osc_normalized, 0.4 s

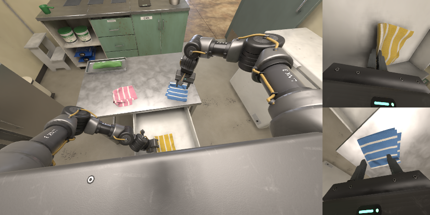R 599 -209 944, 10 0 -100, 36 93 4, 59. L 275 3 722, 2 -47 -88, 3 -88 47, 4. Base. Head -7 60. Camera 116 -8 1534, 49 -6 -87, -12 -99 0

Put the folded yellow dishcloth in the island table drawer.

[0.000, 0.004, 0.001, 0.000, 0.000, 0.000, -0.07, -0.001, 0.005, -0.005, -0.011, 0.003, -0.001, 0.94, 0.000, 0.000, 0.000, 0.000, 0.000]
